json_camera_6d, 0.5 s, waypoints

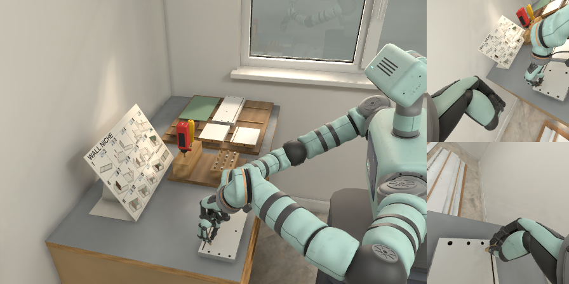R -10 306 1124, 3 85 53, -84 31 -45, 0, tips 13 34 103, 20 46 105, 5 47 104. L 1 209 895, 1 85 53, 82 29 -49, 0, tips 18 -37 68, 14 -41 105, 5 -36 62. Base. Camera 912, -2 -85 -52
{"right": {"position": [-0.010, 0.306, 1.124], "rotation": [0.546, 0.429, -0.720, -0.838, 0.305, -0.453], "gripper": 0.000, "thumb": [0.013, 0.034, 0.103], "index": [0.020, 0.046, 0.105], "middle": [0.005, 0.047, 0.104]}, "left": {"position": [0.001, 0.209, 0.895], "rotation": [0.567, -0.441, 0.696, 0.824, 0.289, -0.488], "gripper": 0.000, "thumb": [0.018, -0.037, 0.068], "index": [0.014, -0.041, 0.105], "middle": [0.005, -0.036, 0.062]}, "base": [0.000, 0.000, 0.000]}

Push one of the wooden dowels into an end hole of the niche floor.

{"right": {"position": [-0.014, 0.318, 1.110], "rotation": [0.563, 0.419, -0.712, -0.826, 0.307, -0.473], "gripper": 0.000, "thumb": [0.014, 0.038, 0.102], "index": [0.020, 0.045, 0.104], "middle": [0.005, 0.045, 0.104]}, "left": {"position": [0.001, 0.209, 0.895], "rotation": [0.567, -0.440, 0.696, 0.824, 0.289, -0.488], "gripper": 0.000, "thumb": [0.018, -0.038, 0.068], "index": [0.015, -0.041, 0.105], "middle": [0.005, -0.036, 0.063]}, "base": [0.000, 0.000, 0.000]}
